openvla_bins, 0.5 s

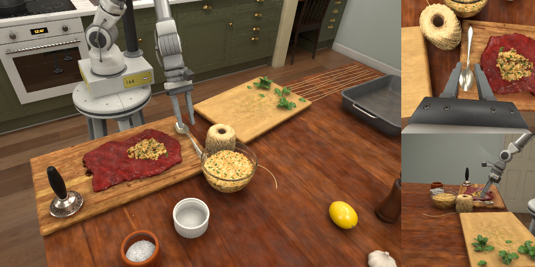R -46 -36 925, 19 94 27, -88 28 -37, 31. Camera 641, 2 -77 -64

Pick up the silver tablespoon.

136 162 135 128 128 128 98
